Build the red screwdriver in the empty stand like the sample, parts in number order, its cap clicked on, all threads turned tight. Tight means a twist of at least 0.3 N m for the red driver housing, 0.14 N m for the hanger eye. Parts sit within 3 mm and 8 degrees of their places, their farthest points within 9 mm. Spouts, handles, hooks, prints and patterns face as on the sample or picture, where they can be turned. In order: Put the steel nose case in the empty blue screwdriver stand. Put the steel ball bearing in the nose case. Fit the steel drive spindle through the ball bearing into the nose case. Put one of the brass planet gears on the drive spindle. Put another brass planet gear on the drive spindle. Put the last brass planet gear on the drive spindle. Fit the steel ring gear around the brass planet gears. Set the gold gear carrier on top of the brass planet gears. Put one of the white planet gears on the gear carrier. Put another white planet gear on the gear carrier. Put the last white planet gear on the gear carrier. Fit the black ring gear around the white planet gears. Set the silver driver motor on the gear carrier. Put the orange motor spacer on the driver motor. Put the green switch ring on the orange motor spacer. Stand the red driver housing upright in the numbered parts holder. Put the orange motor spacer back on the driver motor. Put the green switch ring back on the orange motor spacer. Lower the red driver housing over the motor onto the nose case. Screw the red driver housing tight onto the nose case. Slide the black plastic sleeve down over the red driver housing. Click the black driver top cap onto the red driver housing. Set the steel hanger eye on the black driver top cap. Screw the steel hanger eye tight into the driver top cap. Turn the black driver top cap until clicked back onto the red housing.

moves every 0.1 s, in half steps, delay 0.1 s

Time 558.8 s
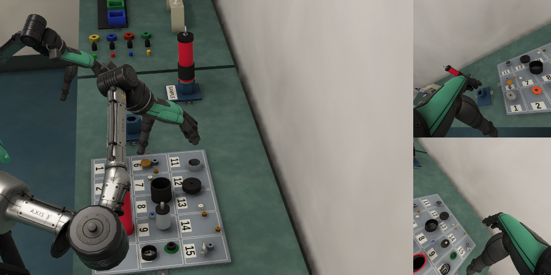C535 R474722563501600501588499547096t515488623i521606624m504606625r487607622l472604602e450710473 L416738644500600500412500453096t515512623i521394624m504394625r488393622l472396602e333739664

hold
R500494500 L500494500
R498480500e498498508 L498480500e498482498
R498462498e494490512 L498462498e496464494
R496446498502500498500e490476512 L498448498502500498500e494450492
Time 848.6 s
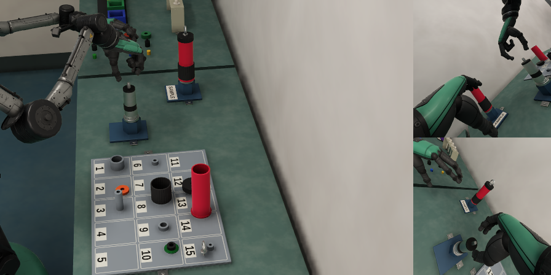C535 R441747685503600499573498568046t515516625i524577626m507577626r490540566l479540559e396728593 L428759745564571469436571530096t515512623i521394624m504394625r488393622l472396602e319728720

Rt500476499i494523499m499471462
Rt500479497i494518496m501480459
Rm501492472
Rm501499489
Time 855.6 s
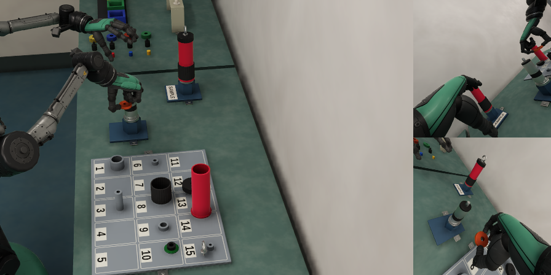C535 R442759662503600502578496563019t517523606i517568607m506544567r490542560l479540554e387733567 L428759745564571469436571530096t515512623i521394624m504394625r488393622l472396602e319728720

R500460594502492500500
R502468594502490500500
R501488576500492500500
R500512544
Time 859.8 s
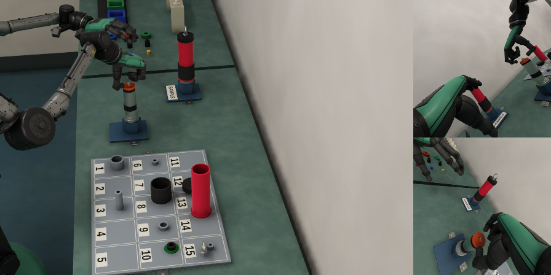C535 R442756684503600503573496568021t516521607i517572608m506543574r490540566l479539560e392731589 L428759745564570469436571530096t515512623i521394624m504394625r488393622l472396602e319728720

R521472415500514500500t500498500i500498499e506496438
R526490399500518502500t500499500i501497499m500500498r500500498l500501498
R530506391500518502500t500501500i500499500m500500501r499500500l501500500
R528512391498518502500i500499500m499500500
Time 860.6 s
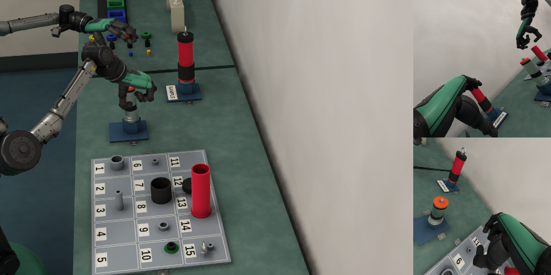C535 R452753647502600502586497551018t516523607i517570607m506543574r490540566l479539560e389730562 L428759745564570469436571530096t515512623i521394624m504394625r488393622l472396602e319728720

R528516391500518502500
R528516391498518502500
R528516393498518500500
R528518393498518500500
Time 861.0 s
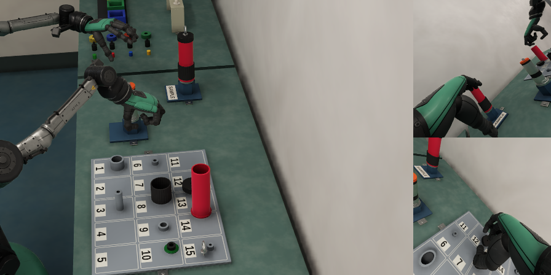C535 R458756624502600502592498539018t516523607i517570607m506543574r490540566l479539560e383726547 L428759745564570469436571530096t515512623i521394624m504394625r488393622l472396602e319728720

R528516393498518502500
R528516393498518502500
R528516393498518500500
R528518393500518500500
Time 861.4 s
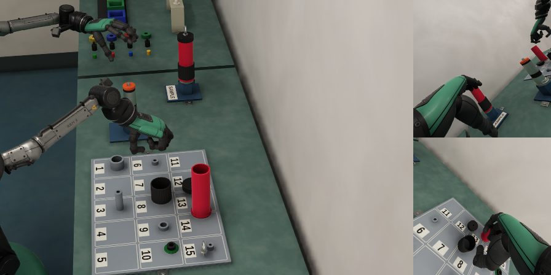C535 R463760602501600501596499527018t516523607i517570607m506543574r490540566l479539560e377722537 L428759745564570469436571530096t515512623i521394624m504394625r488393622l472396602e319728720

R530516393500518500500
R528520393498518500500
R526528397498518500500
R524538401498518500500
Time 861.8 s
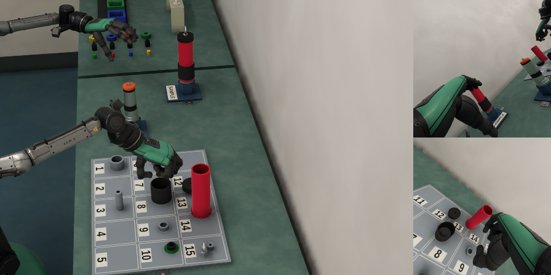C535 R469763580501600501599499515018t516523607i517570607m506543574r490540566l479539560e372719531 L428759745564570469436571530096t515512623i521394624m504394625r488393622l472396602e319728720

R523554413498516500500
R521568425498512500500
R514582445498508500500
R509586464500506500500
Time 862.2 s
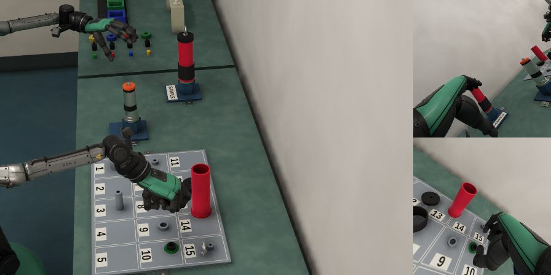C535 R474774562500600500600500504018t516523607i517570607m506543574r490540566l479539560e370720531 L428759745564570469436571530096t515512623i521394624m504394625r488393622l472396602e319728720

R503574482500504500500
R502552494
R500528500
hold
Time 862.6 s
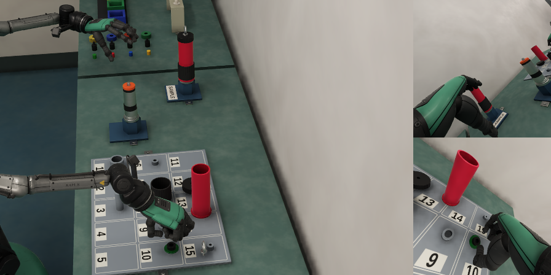C535 R475789557500600500600500501018t516523607i517570607m506543574r490540566l479539560e370723535 L428759745564571469436571530096t515512623i521394624m504394625r488393622l472396602e319728720

hold
hold
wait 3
R504514496
R506526494
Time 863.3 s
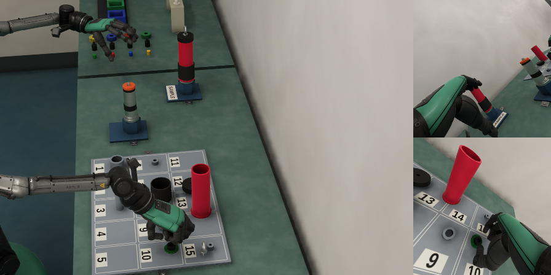C535 R475790557500600500600500501018t516523607i517570607m506543574r490540566l479539560e370724535 L428759745564571469436571530096t515512623i521394624m504394625r488393622l472396602e319728720

R506532496
R502528500
R500518500
R500506500
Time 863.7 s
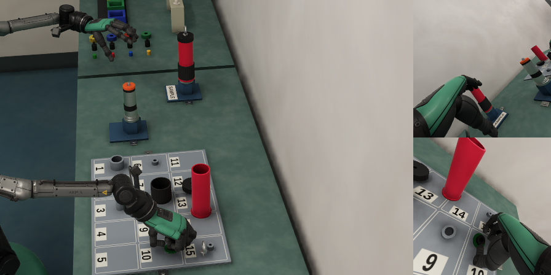C535 R476796556500600500600500501018t516523607i517570607m506543574r490540566l479539560e372725538 L428759745564571469436571530096t515512623i521394624m504394625r488393622l472396602e319728720

hold
hold
Rt501505500i500495500
hold
Ri501495501
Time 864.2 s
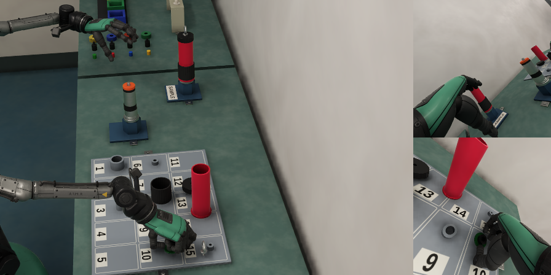C535 R476797556500600500600500501016t517524607i517569607m506543574r490540566l479539560e372726538 L428759745564571469436571530096t515512623i521394624m504394625r488393622l472396602e319728720

Rt500502500i500495501
Ri500495500
Rt500502500i500494500
Rt500499499i500498499
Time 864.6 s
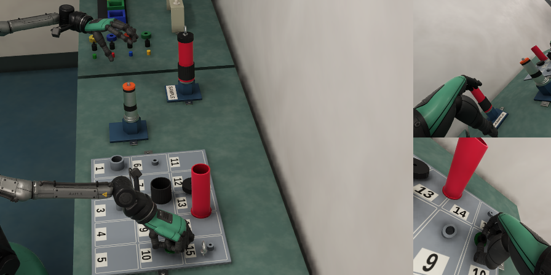C535 R476797556500600500600500501009t517529607i518562608m506543574r490540566l479539560e372726538 L428759745564570469436571530096t515512623i521394624m504394625r488393622l472396602e319728720

Rt500502498i500498498m500500498r500500498l500500498
Rm500500497r500500497
Rt501504499i501497499m500500497r500500497l501500497
Rt501502500m500500497r500500497
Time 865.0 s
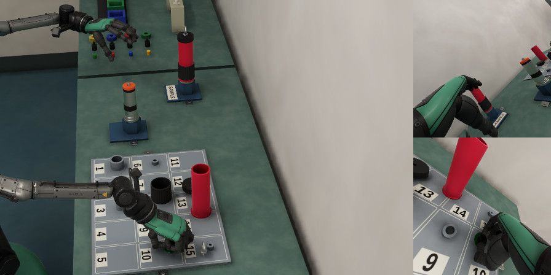C535 R476797556500600500600500501008t517529606i518561608m507543572r490540564l478539558e372726538 L428759745564571469436571530096t515512623i521394624m504394625r488393622l472396602e319728720

Rm500500497l501501498
Ri500496498r500501498l500501498
R500490500
R500474500
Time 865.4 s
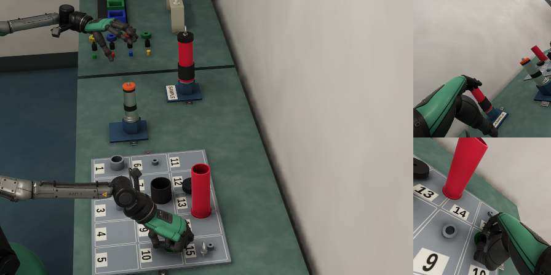C535 R476797556500600500600500501007t518530606i518562608m507543568r490540561l479540555e372726538 L428759745564570469436571530096t515512623i521394624m504394625r488393622l472396602e319728720

R498448504
R496422512500498500500e495474470
R491408530500496500500
R486408551500492500500
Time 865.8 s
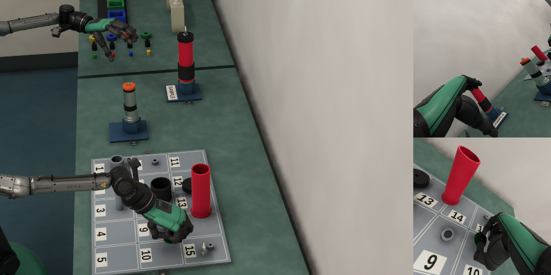C535 R476788557500600500600500501007t518530607i518561608m507543568r490541561l479540555e371723534 L428759745564571469436571530096t515512623i521394624m504394625r488393622l472396602e319728720

R481420569500488502500
R477432585500486502500
R474450595500484502500
R474464601500482500500
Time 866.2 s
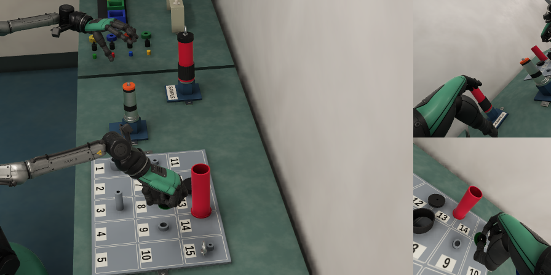C535 R472771570500600500600500508007t518530607i518561608m507543568r490541561l479540555e371720531 L428759745564570469436571530096t515512623i521394624m504394625r488393622l472396602e319728720

R472472605500482500500
R472476607500482500500
R470476607502482502500
R470478605502482502500t499501499m500501499r500501499
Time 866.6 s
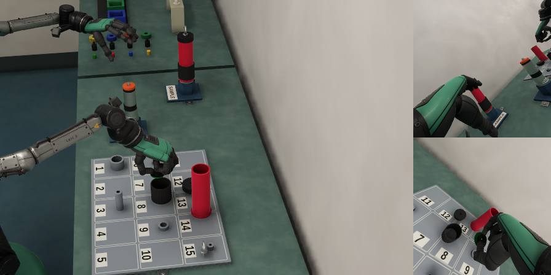C535 R467764591501600499598500521007t518530607i518561608m507543568r490541561l479540555e374721535 L428759745564571469436571530096t515512623i521394624m504394625r488393622l472396602e319728720

R470478605502482500500
R472478605500482500500
R472476607500482500500
R472476607500482500500
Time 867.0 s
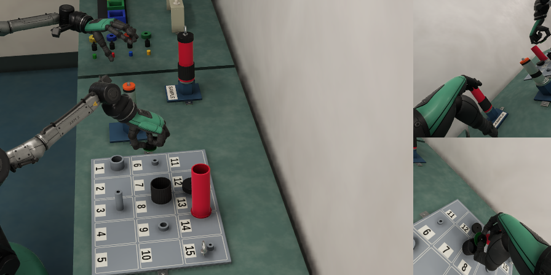C535 R461760613500600500594500533008t518530606i518561608m507544567r490542560l479540555e380725543 L428759745564571469436571530096t515512623i521394624m504394625r488393622l472396602e319728720

R470478607502482500500
R472478605502482500500
R472478605502482500500
R472478605500482500500
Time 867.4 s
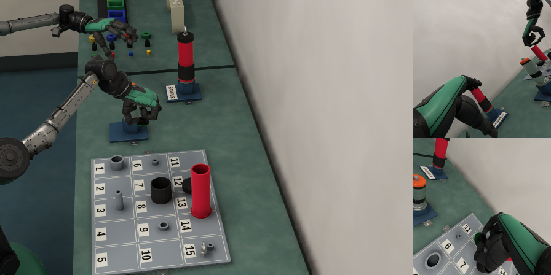C535 R455755635500600500589500545008t518530606i518561608m507544567r490542560l479540555e387728555 L428759745564571469436571530096t515512623i521394624m504394625r488393622l472396602e319728720

R470478607500482500500
R472476605502482500500
R470478605502482500500
R472482605502482500500
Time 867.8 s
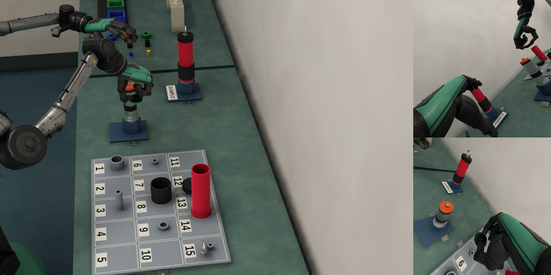C535 R449751657500600500583500556008t518530606i518561608m507544567r490542560l479540555e392730571 L428759745564571469436571530096t515512623i521394624m504394625r488393622l472396602e319728720

R472492603500484500500
R474502599500484500500
R477516579502486500500
R488528546502492500500
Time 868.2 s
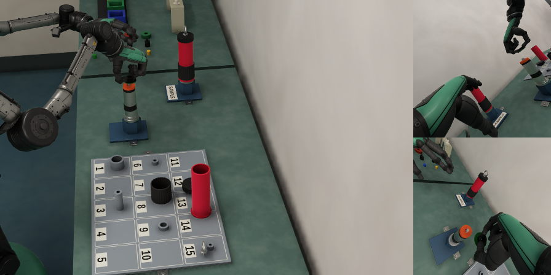C535 R443749678500600500576500565008t518530606i518561608m507544567r490542560l479540555e395729588 L428759745564571469436571530096t515512623i521394624m504394625r488393622l472396602e319728720

R495528518e498502504
R498516502
R500504498
hold
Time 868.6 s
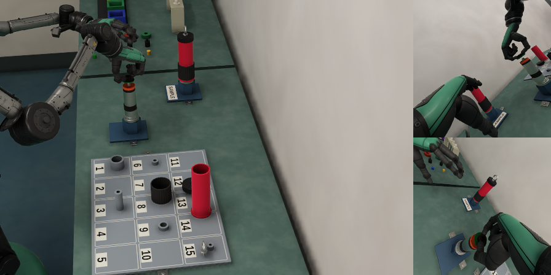C535 R442753685500600500573500568008t518530606i518561608m507544567r490542560l479540555e395729591 L428759745564571469436571530096t515512623i521394624m504394625r488393622l472396602e319728720

hold
hold
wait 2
R500502500
R500506502
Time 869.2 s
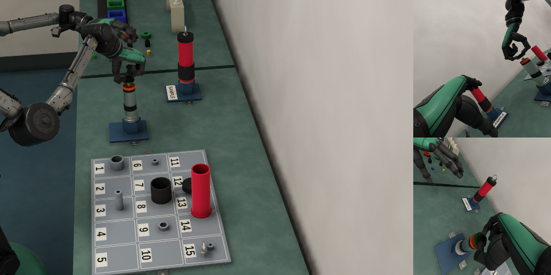C535 R442753685500600500573500568008t518530606i518561608m507544567r490542560l479540555e395729591 L428759745564571469436571530096t515512623i521394624m504394625r488393622l472396602e319728720

R500508502
R500506500
R500506498
R500506498
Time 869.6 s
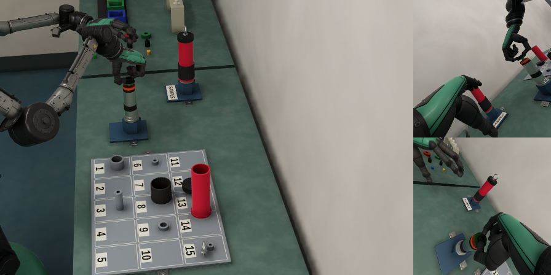C535 R442755685500600500573500568008t518530606i518561608m507544567r490542560l479540555e394729591 L428759745564571469436571530096t515512623i521394624m504394625r488393622l472396602e319728720

R500504500
hold
hold
hold
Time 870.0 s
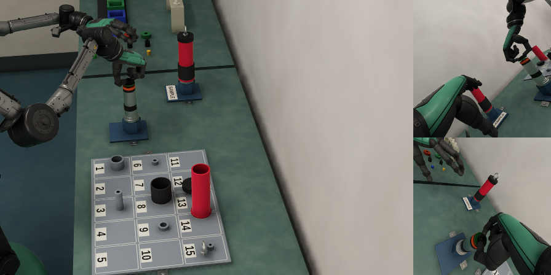C535 R442756685500600500573500568008t518530606i518561608m507544567r490542560l479540555e394730591 L428759745564570469436571530096t515512623i521394624m504394625r488393622l472396602e319728720

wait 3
R498504500
R498510500
hold
hold
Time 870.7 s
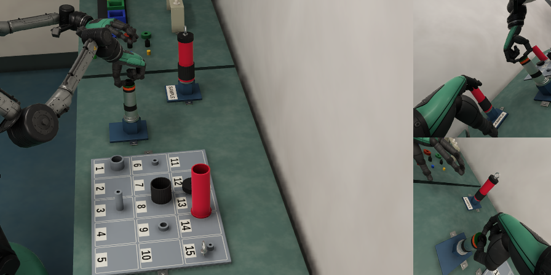C535 R442757685500600500573500568008t518530606i518561608m507544567r490542560l479540555e394730591 L428759745564570469436571530096t515512623i521394624m504394625r488393622l472396602e319728720

hold
Ri500498499
Rt500500501i500499500
Rt500499500i500501500
Rt500498500i500502500
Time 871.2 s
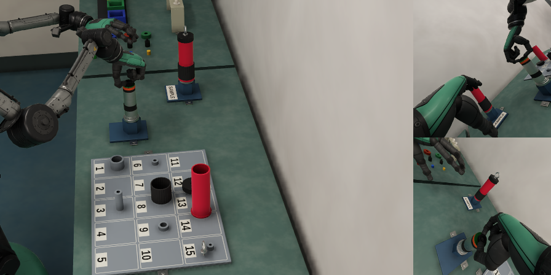C535 R442757685500600500573500568008t518530607i518562609m507544567r490542560l479540555e394730591 L428759745564570469436571530096t515512623i521394624m504394625r488393622l472396602e319728720

Rt500497500i500502499
Rt500496501i500503500
Rt499496500i499506500m500500503r500500502l500500502
Rt499498499i499505500m500499505r500498503
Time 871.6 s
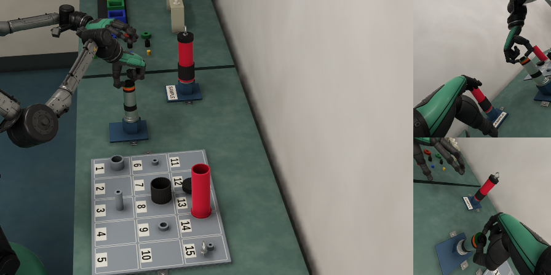C535 R442757685500600500573500568014t518526607i518565608m507544567r490542560l479540555e394730591 L428759745564571469436571530096t515512623i521394624m504394625r488393622l472396602e319728720

Rm500499505r500498503
Rm500500503r500499503l500500502
Rm500500502
Rr500500502
Rr500500502l500500501
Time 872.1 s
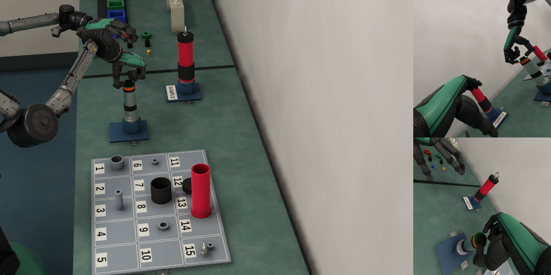C535 R442757685500600500573500568017t517524606i517569608m507543574r490540565l478540558e394730591 L428759745564571469436571530096t515512623i521394624m504394625r488393622l472396602e319728720

Rl501499502
hold
R500488500
R500466500
R500450500
R500448500
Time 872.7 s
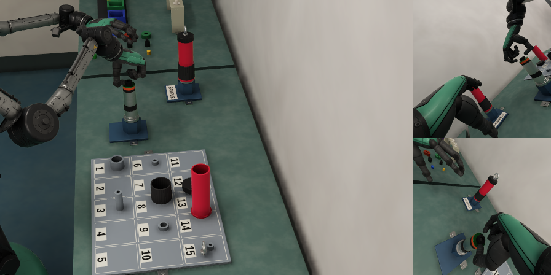C535 R442754685500600500573499568017t517524606i517569608m507543574r490540566l479539560e394729591 L428759745564571469436571530096t515512623i521394624m504394625r488393622l472396602e319728720

R500462498
R500478500
hold
R500500500
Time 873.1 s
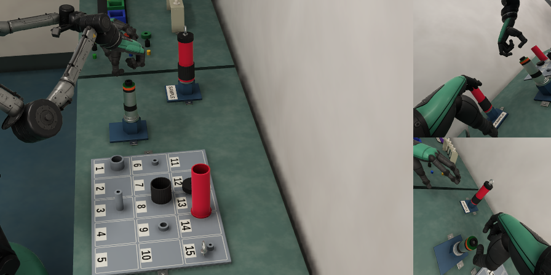C535 R442746685500600500573499568017t517524606i517570608m507543574r490540566l479539560e396727592 L428759745564570469436571530096t515512623i521394624m504394625r488393622l472396602e319728720

hold
Rt500499501i500501501m500500501
Rt501494509i500508510m499501512
Rt501482517i501522517m498515535
Rt501471515i504530513m499537546
